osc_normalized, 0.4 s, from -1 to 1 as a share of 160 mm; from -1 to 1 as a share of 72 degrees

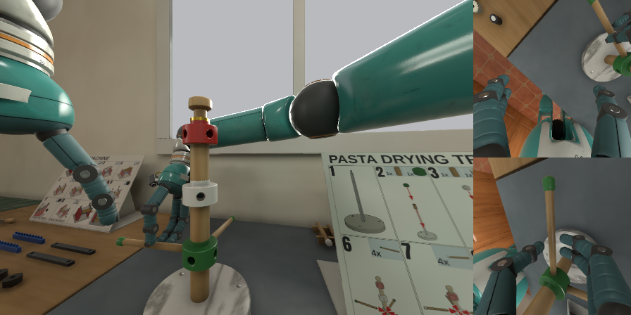R 516 -72 104, -37 35 -86, 58 -64 -50, 23, tips 0 -21 145, 12 20 146, -12 19 146. L 418 64 192, 0 0 -100, 0 -100 0, 126, tips 0 75 145, 12 -74 147, -12 -74 147. Base. Head -31 0. Camera 186 -46 255, 86 -51 0, -51 -86 0

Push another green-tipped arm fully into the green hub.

[0.101, -0.179, 0.224, -0.070, -0.003, -0.136, 0.62, 0.000, 0.000, 0.000, 0.000, 0.000, 0.000, 0.000, 0.006, 0.001, 0.000, 0.000, 0.000, 0.000, 0.000, 0.000, -1.00, 0.000, 0.000, 0.000, 0.000, 0.000, 0.000, 0.000, 0.000, 0.000, 0.000, 0.000, 0.000, 0.000, 0.000]
